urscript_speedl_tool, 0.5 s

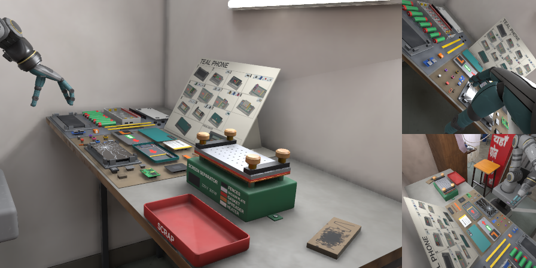R -421 213 1056, 0 100 0, 84 0 54, 81, tips 13 -10 103, 18 89 104, 3 90 105. Base. Camera 353, 1 26 96, 100 -4 0

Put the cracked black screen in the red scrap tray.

speedl(in_tool([-0.162, 0.150, 0.075, 0.00, 0.00, 0.00]), a=5)
rq_move(0)
set_thumb([0.000, 0.000, 0.000])
set_index([0.000, 0.000, 0.000])
set_middle([0.000, 0.000, 0.000])
set_base([0.000, 0.000, 0.000])
